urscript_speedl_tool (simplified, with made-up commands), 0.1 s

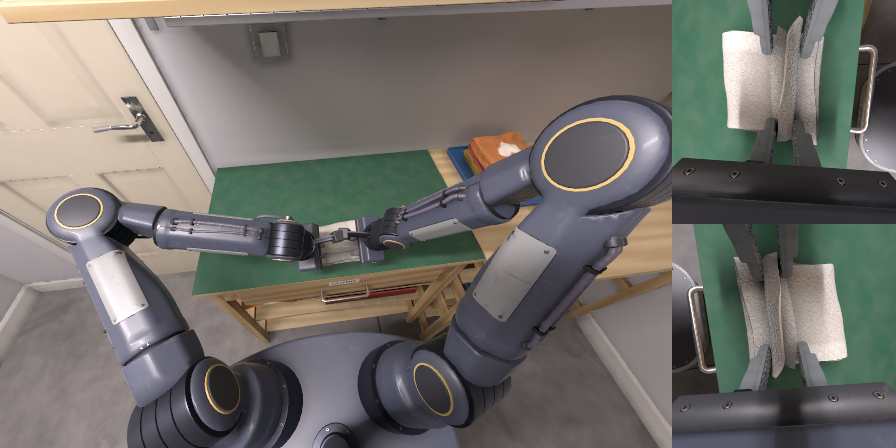R 51 614 363, -33 88 34, -10 -39 92, 31. L -42 613 347, 25 88 40, 11 39 -92, 19. Base. Head -7 54. Camera 1451, 0 81 58, 100 0 0

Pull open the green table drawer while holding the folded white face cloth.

right: speedl(in_tool([-0.002, 0.008, -0.019, 0.19, -0.05, 0.07]), a=5)
right: rq_move(147)
left: speedl(in_tool([0.006, 0.005, -0.017, -0.19, 0.01, -0.07]), a=5)
left: rq_move(155)
set_base([0.000, 0.000, 0.00])
set_head([0.00, 0.00])
